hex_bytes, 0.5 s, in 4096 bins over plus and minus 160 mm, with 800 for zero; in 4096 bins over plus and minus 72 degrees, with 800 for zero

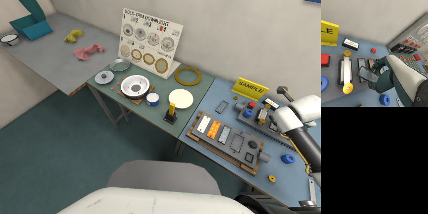R 565 548 272, 0 100 0, 96 0 27, 29, tips 14 22 125, 24 66 126, 6 67 125, -10 42 56, -22 42 51. Base. Camera 646, 0 83 56, 100 1 0

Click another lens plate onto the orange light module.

BD83947807FE80A4B1DA080080080080080080080080080080680E7F7800800800800800800
